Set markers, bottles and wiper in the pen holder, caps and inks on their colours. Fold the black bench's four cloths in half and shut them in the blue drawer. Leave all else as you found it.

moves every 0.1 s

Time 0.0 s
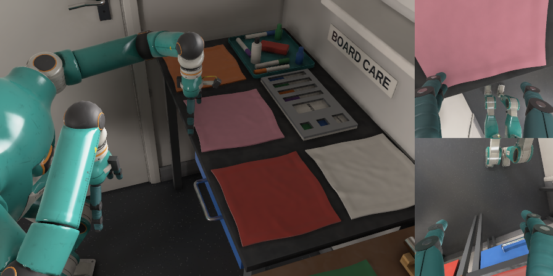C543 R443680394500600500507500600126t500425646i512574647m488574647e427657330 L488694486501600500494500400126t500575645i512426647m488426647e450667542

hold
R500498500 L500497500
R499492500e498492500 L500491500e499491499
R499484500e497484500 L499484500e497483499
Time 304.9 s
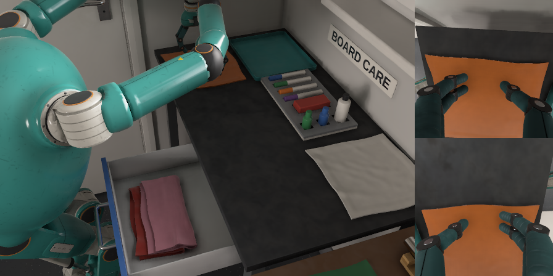C543 R502693540500600500405500469054t500464645i512535647m488535647e498636466 L486693586500600500595500531056t500537646i512464646m488464646e414621570

R502511507 L499512509
R501508505 L500508505
R500505502 L500505502
R500503500 L500504500
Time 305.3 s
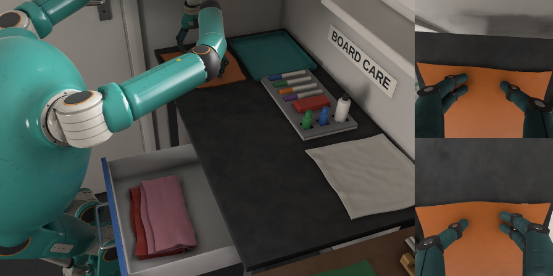C543 R502696542500600500405500469054t500464645i512535647m488535647e496639468 L485697589500600500595500531056t500537646i512464646m488464646e415623570

R500504500 L500504499
R500504500 L500504499
R500504500 L500504500
L500503500
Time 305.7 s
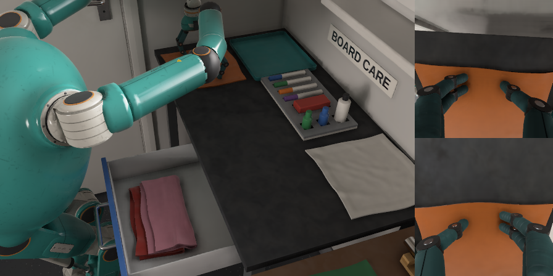C543 R502698542500600500405500469054t500464645i512535647m488535647e496639468 L485698589500600500595500531056t500537646i512464646m488464646e415624570

Rm500501500
Lt500499500
Ri500501500
Rt500501500i500499500m500499500
R500502500499500501500t500505499i500496499m500496499 L500502500499500501500t500492499i500506500m500506500
R500502500499500502500t500511498i500492499m500492499 Lt500484496i500512498m500512498
Rt500519495i500486497m500486497 Lt500476493i500519496m500519496
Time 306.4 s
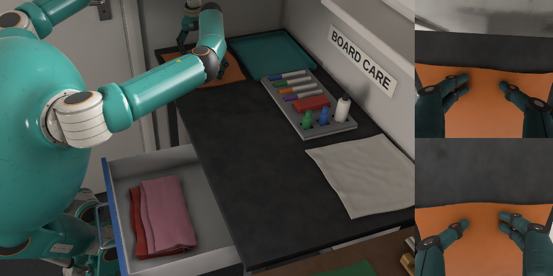C543 R502698542499600500405499469049t500466645i512533646m488533646e496640469 L485698589499600500595501531048t500532645i512467646m488468646e415625570

Rt500523493i500482496m500482496 L500502500500500501500t500477493i500519496m500518496
Rt500518495i500485497m500485497 Lt500487497i500513498m500512498
Rt500507499i500492499m500492499 Lt500497502i500505501m500505501
Rt500499503i500498501m500497501 Lt500503504m500501502
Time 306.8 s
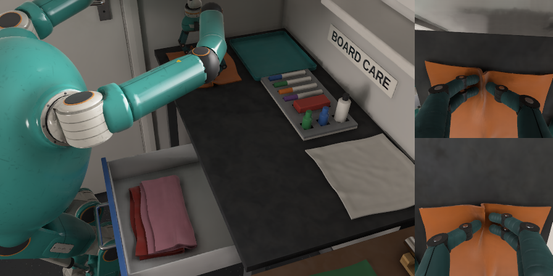C543 R502699542498600499405498469010t500488639i512516643m488515643e496640469 L485699589498600499595502530011t500512640i512484643m488484643e416625569

Rt500496504i500501502m500501502 Lt500505504i500499502m500499502
Rt500492503i500505502m500505502 Lt500508503i500495502m500495502
Rt500488503i500510502m500510502 Lt500512503i500490502m500490502
Rt500488503i500511502m500511502 Lt500513503i500489502m500489502
